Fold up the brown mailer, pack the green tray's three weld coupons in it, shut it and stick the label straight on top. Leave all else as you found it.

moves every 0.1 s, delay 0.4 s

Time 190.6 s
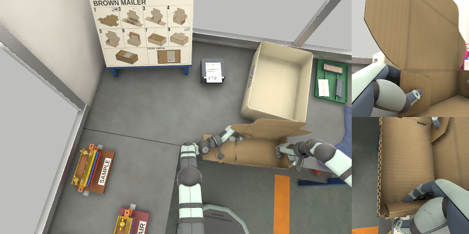C571 R620739284527587458448550569039t513521604i517563605m504581605r490594600e643647235 L576741311593534490473548417000t517464601i518447607m504455605r490461601e508694258

hold
hold
Rt500501500
Rt500501500
Rt500501500
Rt500501500
hold
Rt500502500
hold
hold
Rt499501500
Rt499501500
hold
Rt500501500
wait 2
Li497527487
hold
Rt500497500i500499500m500499500
Rt500502499i500497500m500498500r499499500
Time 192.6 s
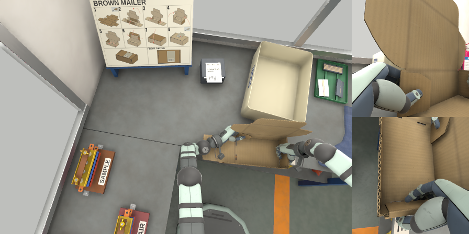C571 R620739284527587458448550569034t512525604i517563605m504581605r490594600e643647235 L576741311593534490473548417000t517464602i519447607m505455605r490461601e508694258

Rt501507497i500494499m500496500r499498501
Rt501511496i500492498m500495500
Rt501508497m500496500
R500500499501499500500t501507498i500493499m500496500r500497501
R501500499502495503500m500496500
R501501498504491506500t501506498i499493499m500495500
R501502498505489507500t501506499
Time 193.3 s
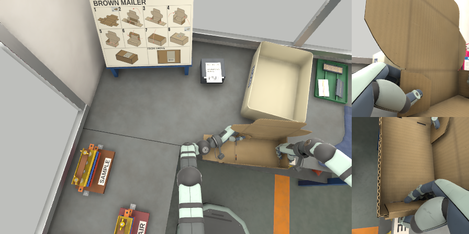C571 R620739284527587458448550569024t513532602i518559604m504578605r490593600e643647235 L576741311593534490473548416000t517464602i519447607m505455605r490461601e508694258

R501502499505488507500t501505499i499492498
R501503499505488507500m500498500
R501503498504488507500t501505498i500492498m500498500
R501503498504488507500
